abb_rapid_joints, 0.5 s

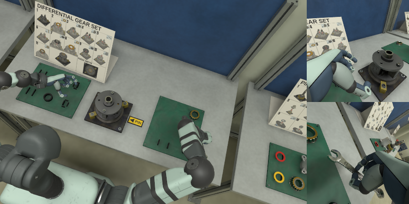R joints 144 42 12 105 60 8 20, 472 -469 949, 1 0 -100, 42 -91 0, 2, tips 14 28 90, 16 48 93, 6 37 56, -8 35 50. L joints 132 75 52 123 28 -13 -25, 454 165 1044, -13 -73 -67, -98 18 0, 39, tips 12 -4 97, 13 -75 98, 6 -36 62, -8 -34 55. Torso joints 714. Base. Camera 33 -221 2039, 45 2 -89, 31 -94 13
T_ROB_R: MoveAbsJ [144.1,42.1,11.7,105.4,59.8,8.0,19.8], vmax, fine, tool0;
T_ROB_R: g_MoveTo 2.2;
T_ROB_R: Set_thumb [13.7,27.8,90.4];
T_ROB_R: Set_index [15.7,48.4,93.1];
T_ROB_R: Set_middle [5.6,36.7,55.8];
T_ROB_R: Set_ring [-8.3,34.8,49.8];
T_ROB_L: MoveAbsJ [131.9,75.4,51.7,123.3,27.8,-13.5,-25.5], vmax, fine, tool0;
T_ROB_L: g_MoveTo 38.8;
T_ROB_L: Set_thumb [12.3,-4.0,96.7];
T_ROB_L: Set_index [12.6,-74.9,97.7];
T_ROB_L: Set_middle [5.5,-36.1,62.1];
T_ROB_L: Set_ring [-8.3,-33.9,55.2];
Set_torso [713.9];
Set_base [0.0,0.0,0.0];

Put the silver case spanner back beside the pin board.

T_ROB_R: MoveAbsJ [132.3,43.8,10.1,93.6,53.8,9.2,19.7], vmax, fine, tool0;
T_ROB_R: g_MoveTo 0.0;
T_ROB_R: Set_thumb [15.7,38.8,84.4];
T_ROB_R: Set_index [17.7,37.4,86.1];
T_ROB_R: Set_middle [5.7,37.7,53.8];
T_ROB_R: Set_ring [-8.4,36.5,47.6];
T_ROB_L: MoveAbsJ [131.9,75.5,51.7,123.4,27.8,-13.5,-25.5], vmax, fine, tool0;
T_ROB_L: g_MoveTo 39.2;
T_ROB_L: Set_thumb [13.1,-3.8,97.5];
T_ROB_L: Set_index [12.7,-74.5,97.6];
T_ROB_L: Set_middle [5.6,-36.1,62.2];
T_ROB_L: Set_ring [-8.3,-33.7,55.2];
Set_base [0.0,0.1,0.0];
